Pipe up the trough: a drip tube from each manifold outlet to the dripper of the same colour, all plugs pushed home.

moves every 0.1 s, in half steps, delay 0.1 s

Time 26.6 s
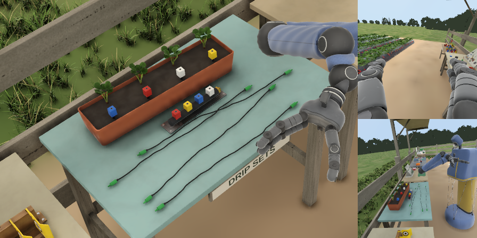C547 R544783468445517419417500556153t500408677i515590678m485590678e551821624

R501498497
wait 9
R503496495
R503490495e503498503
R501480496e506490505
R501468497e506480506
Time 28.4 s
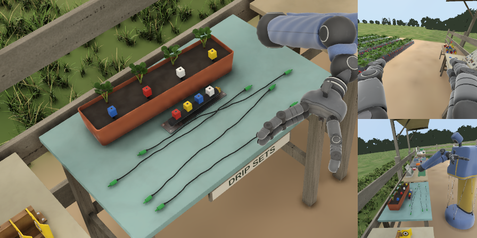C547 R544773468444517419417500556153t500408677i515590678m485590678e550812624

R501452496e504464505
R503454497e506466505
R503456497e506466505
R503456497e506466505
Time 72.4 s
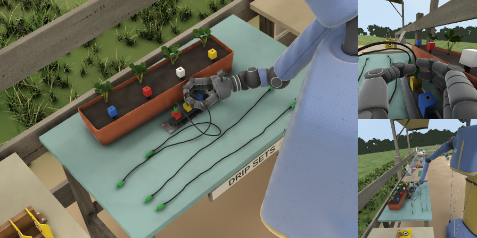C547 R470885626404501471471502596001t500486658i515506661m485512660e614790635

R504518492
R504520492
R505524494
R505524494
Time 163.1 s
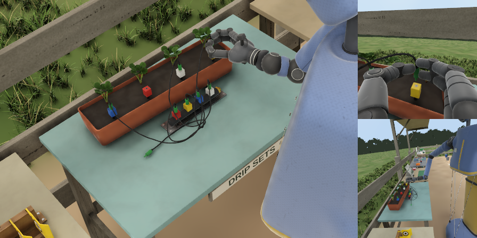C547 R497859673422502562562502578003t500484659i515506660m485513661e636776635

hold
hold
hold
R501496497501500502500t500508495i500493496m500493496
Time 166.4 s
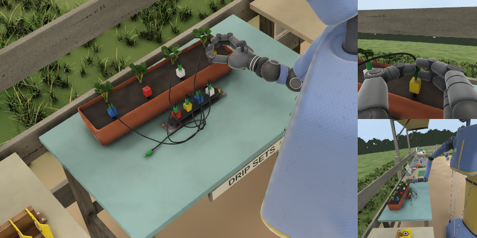C547 R497865674422497562562500578001t500485659i515505661m485512660e633784633

R502502493
R502504493t500511493m500490495
hold
R501504496
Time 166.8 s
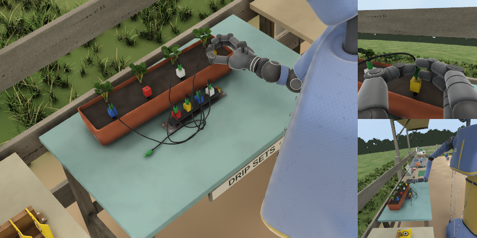C547 R497865673422496562562500578001t500485659i515504660m485512661e633784633

R501504496t500513492i500490494m500489494
hold
hold
Rt500514491i500489493m500488493
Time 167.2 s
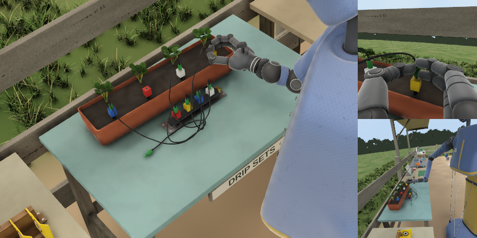C547 R497865673422496562562500578000t500485659i515504660m485512661e632784632

hold
hold
Rt500516491i500488493m500486493
R501502496
R501506496t500516489i500488492m500485492
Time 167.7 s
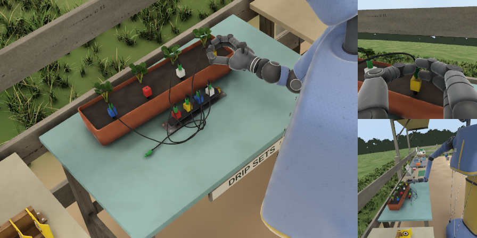C547 R497865673422496562562500578000t500485659i515503660m485512661e632784632

R501508496t500517488i500487491
R501512496
R501516496t500518488i500486491m500483491
R501520496
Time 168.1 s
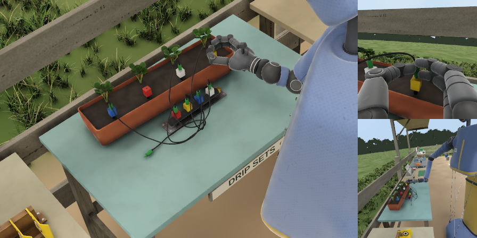C547 R497866673422496562562500578000t500486660i515503660m485512661e632785632

R501522496t500519487m500483490
R501526496
R499524496t500520486i500485490m500482489
R498528494
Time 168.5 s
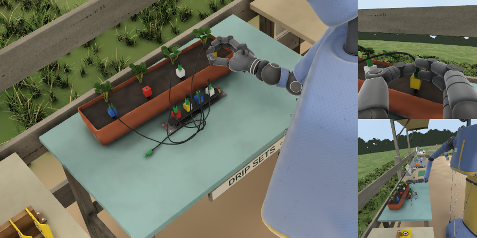C547 R497867673422496562562500578000t500486660i515503660m485512661e631786632

R500532494
R500536494t500521485i500484490m500481489
R498500501500500500500
Rt500522484i500483489m500480488
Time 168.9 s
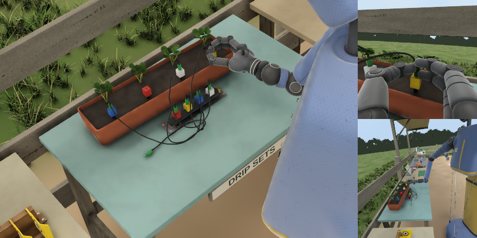C547 R497867673422495562562501578000t500486660i515503660m485512661e631787631

hold
Rt500523483i500483488m500480487
hold
hold
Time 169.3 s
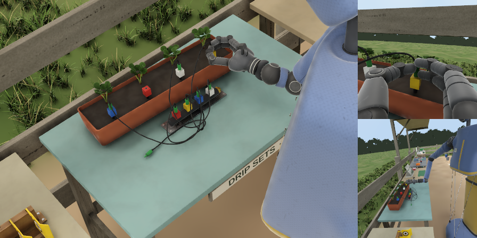C547 R497867674422495562562501578000t500486660i515503660m485512661e632787632

Rt500524483m500479487
R501500496t500517488i500491492m500486491
Rt500502496i500507497m500500496
Rt500492498i500516499m500510498
Rt500489499i500518500m500511499
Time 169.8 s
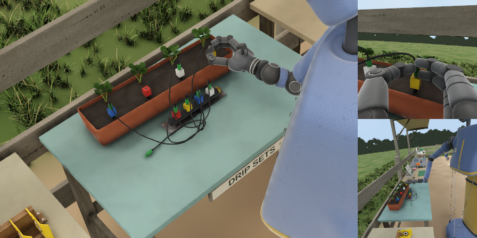C547 R497867674422495562562501578000t500486660i515505660m485512661e632787632

Rt500489500i500515501m500511500
Rt500496501i500507501m500505501
R501494496m500501500
R508494491t500501500
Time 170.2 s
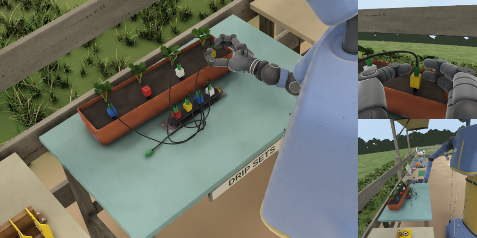C547 R497867674422495562562501578026t500475658i515523660m485524660e632787631

R518494484500498500500m500499500
R536488470499490496500
R552480458496480495500e551440509
R561470453494466489500e568402516
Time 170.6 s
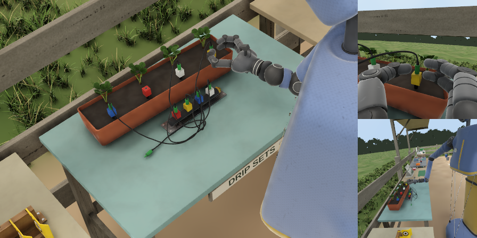C547 R500867671420496560560500580025t500476658i515523660m485523660e635784631

R556464453493452483500
R543452457493442479500
R520434462493434477500
R497426470494430475500
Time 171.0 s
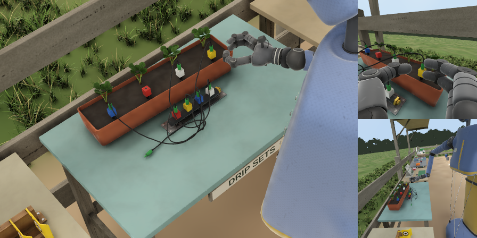C547 R511860661406508534534499594025t500476658i515523660m485523660e651761634

R481428474498432473500
R473436473500432473500
R469450470502434474500
R467460469505438475500
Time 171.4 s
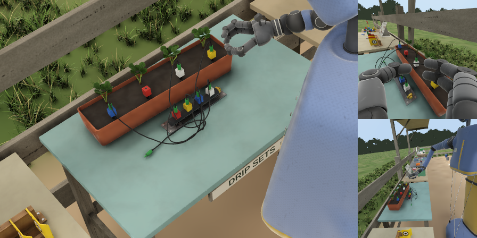C547 R509848654403522494494499600025t500476658i515523660m485523660e660741633

R463468468507440477500
R460474467508444479500
R460480467510446480500e410510541
R460482467513446481500
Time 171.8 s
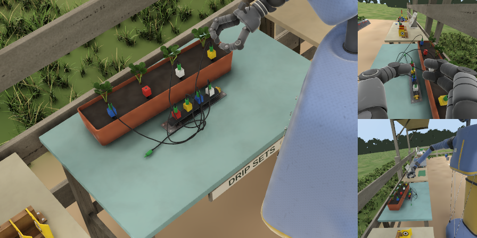C547 R501842646421539453449500586025t500476658i515523660m485523660e653741637

R459482465515442483500
R457482463516442484500
R459488465517444486500
R459490463517444488500
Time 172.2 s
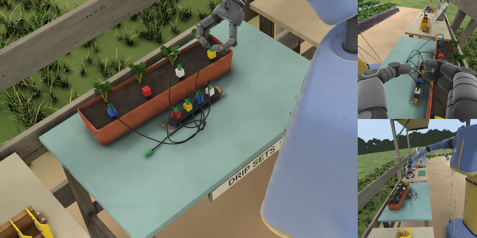C547 R494840640446551433422499562025t500476658i515523660m485523660e632741645

R458490461519444488500
R457490457522440489500
R456492455525438492500
R454492456525436494500
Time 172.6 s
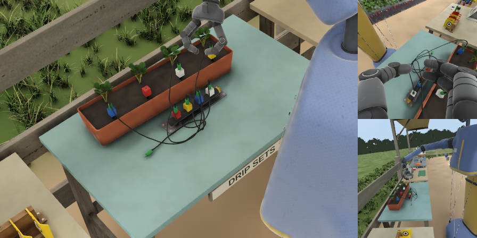C547 R487839632479563425404499527025t500476658i515523660m485523660e600734651

R454492454526434496500
R453492450527430500500e314430469
R451494446528426504500
R448492443528422508500
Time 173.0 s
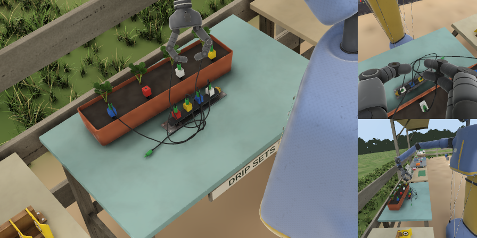C547 R479839624511575435402499482025t500476658i515523660m485523660e565722648

R445494438527418512500e352432444
R447494437526418517500e372430442
R449494439523420520500e396434445
R448494437520420523500
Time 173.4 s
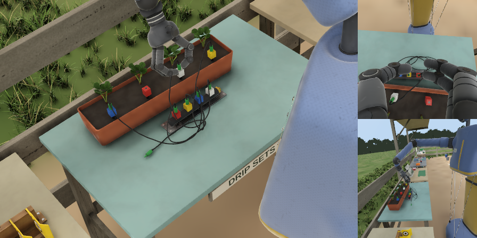C547 R468839613533587464427499432025t500476658i515523660m485523660e537708638

R450496436517420526500
R450494436511420528500
R448496437507420527500e460462467
R445498433503420529500e478490484
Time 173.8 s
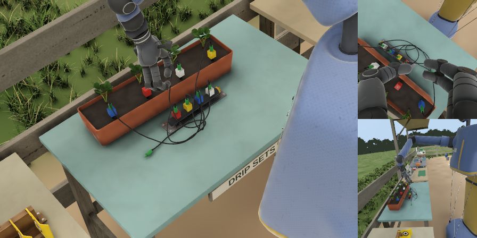C547 R458839601529595493477500403025t500476658i515523660m485523660e523697629

R442498430498422528500e491512497
R442500428494420527500
R434506424489420525500
R428514420488420521500
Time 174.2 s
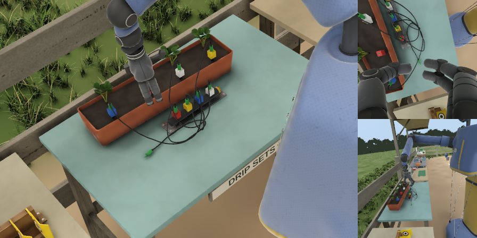C547 R445839588511599504535500406025t500476658i515523660m485523660e519695626

R431540421490432516500e452526473
R438566430494446508500
R457598451497468503500
R474618471
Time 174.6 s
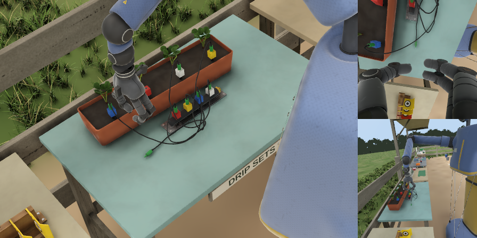C547 R431847573500600500576500435025t500476658i515523660m485523660e508699619

R490630488e466600486
R498632492e473596488
R501632497e476602484
R504626501e486602488
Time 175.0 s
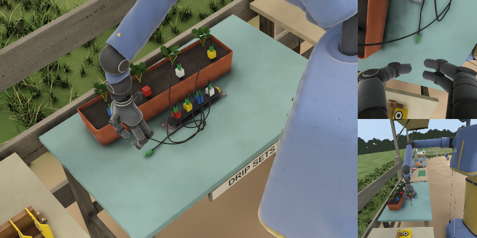C547 R427874569500600499579499439025t500476658i515523660m485523660e499718615

R522612524e519610513
R542590552e565616546
R555558568e591600563
R554530565e585568555
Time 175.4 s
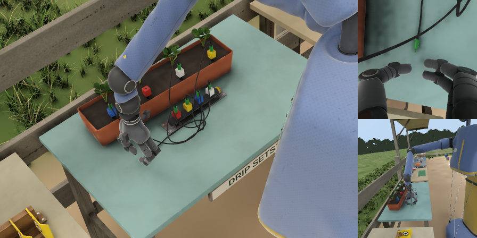C547 R431897573500600499579500439025t500476658i515523660m485523660e503739617

R539508549
R523502526
R513502508
hold
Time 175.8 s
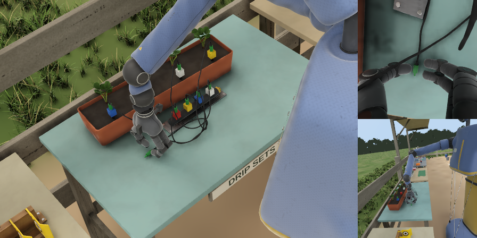C547 R439901584499600498579500439025t500476658i515523660m485523660e515747626

R502498499
hold
hold
hold
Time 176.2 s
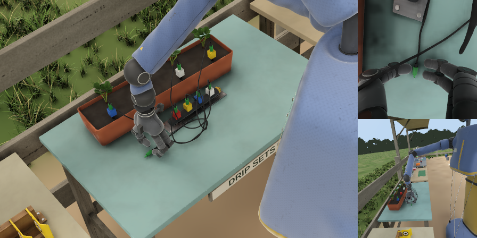C547 R440901584499600499579500439025t500476658i515523660m485523660e516747626

hold
R499498496
R497502497
R497506499500502500500
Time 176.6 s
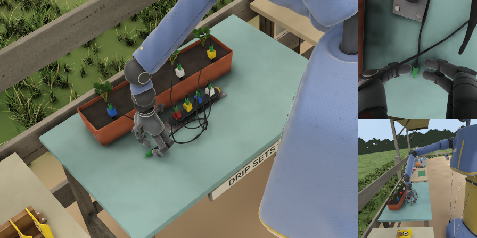C547 R440901585499600499579500439025t500476658i515523660m485523660e516747626

R499508498
R499508498500502500500
R497508499
R495508497500502500500
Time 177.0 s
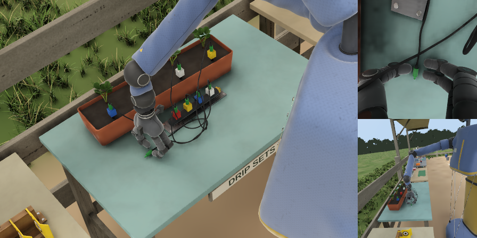C547 R439903584499600499578500438025t500476658i515523660m485523660e515749625

R496508495
R498506492
R498506494
R498506494
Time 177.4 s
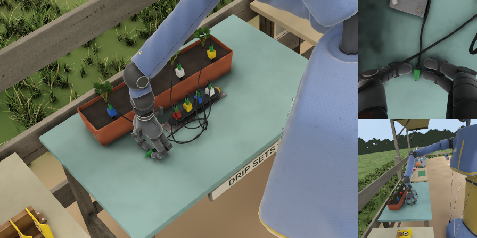C547 R438906584499600498578499437025t500476658i515523660m485523660e515750624

R501496497
R501496497i500500501
hold
hold
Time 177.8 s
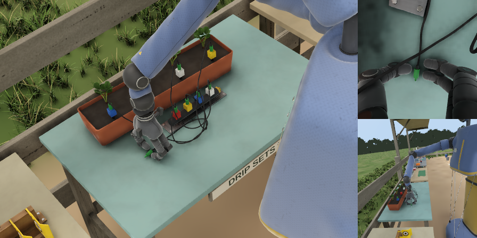C547 R438906584499600498578500437025t500476658i515523660m485523660e514751624

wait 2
Rt500501500i500499500m500499500
Rt500505500i500495500m500495500
hold
Rt500504500i500495500m500495500
Rt500503500i500495500m500495500
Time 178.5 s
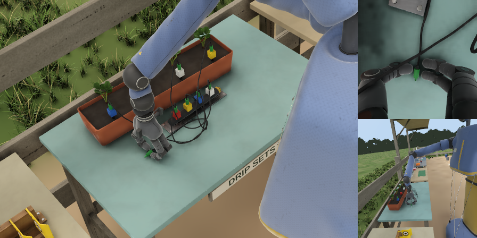C547 R438906584499600498578500437017t500480658i515519660m485519660e514751624

Rt500503500i500495500m500495500
Rt500503500i500495500m500495500
Rt500504500i500495500m500495500
R501500497t500499500i500495500m500500501
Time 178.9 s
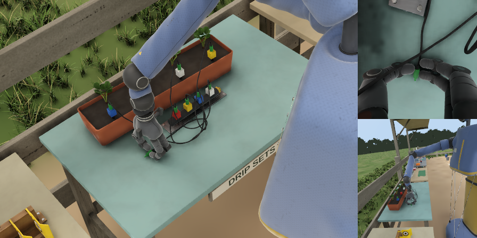C547 R438906584499600498578500437008t500483659i515514660m485514660e514751624

R501504497i500495500m500501500
R499506498i500495500
R499508498i500495500
R499506498
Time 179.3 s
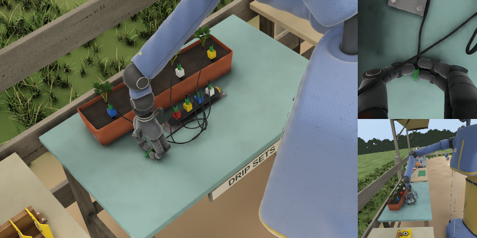C547 R438906584499600498578500437007t500482658i515510660m485514660e514751624

Ri500496500
Ri500496500
hold
Ri500496501
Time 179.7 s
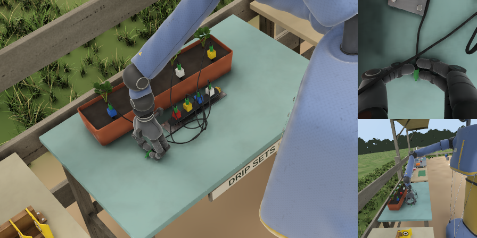C547 R438906584499600498578500437006t500482658i515507659m485514660e514751624

Rt500501500i500500501
Rt500504499i500498499m500497499
Rt500507497i500496498m500495498
Rt500508497i500495498m500494498
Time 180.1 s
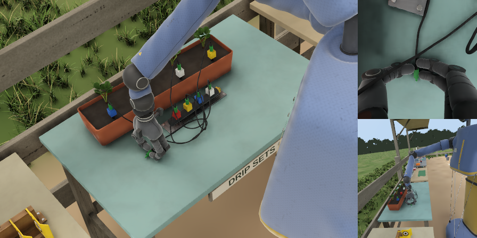C547 R438906584499600499578500437006t500482658i515507659m485514660e514751624

Ri500495498m500494498
hold
hold
R499494496
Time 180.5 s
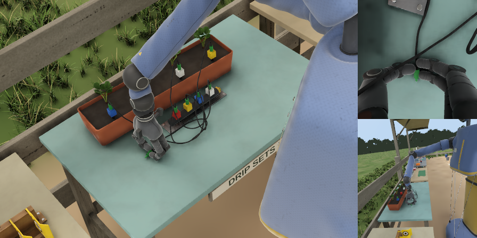C547 R438906584499600498578499437003t500484658i515507659m485513659e514751624

R498482494502502499500
R496460493503510501500
R496438489501524502500t500504499i500497499m500496498
R496426489501546502500t500503499
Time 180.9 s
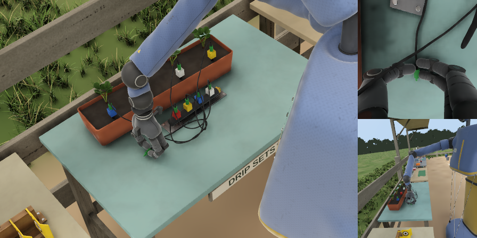C547 R438901583499600499574500433003t500484658i515507660m485514660e515749625

R494424489500564500500e514484512
R494428489500574500500t500505498i500496498m500495498e511488509
R492430488500580500500i500495498e511490509
R494438489500582500500t500506497i500494497m500494497e511498507
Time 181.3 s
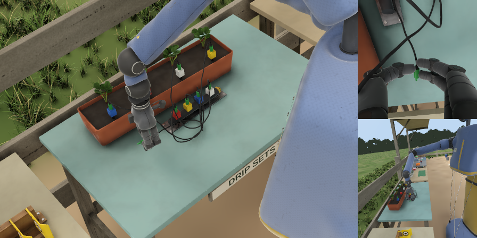C547 R436886581498600500537501407004t500484658i515507660m485514661e519745628

R495442491500582500500t500507497m500493497e508498506
R495444491500582500500t500508496i500494496e505500503
R497446490500582500500e503500501
R496446495500582500500i500493496m500492496e501494502
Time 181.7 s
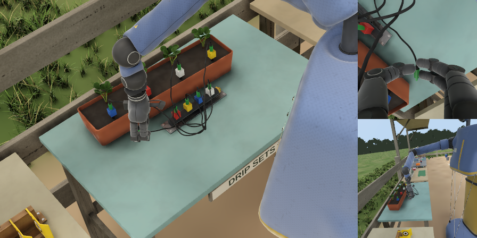C547 R435874580498600502478501402003t500485658i515506660m485514661e521744630

R497448497499582498500
R498448501499582498500e494474500
R500450506499584498500e492452501
R499450509494582494500e492444501
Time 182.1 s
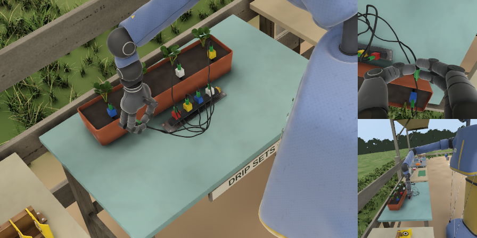C547 R435864580499600503427501431003t500485658i515506660m485514661e521741631

R502454512484580490500e518484511
R502454518477582493500
R505460523473582494500
R508464525470578497500
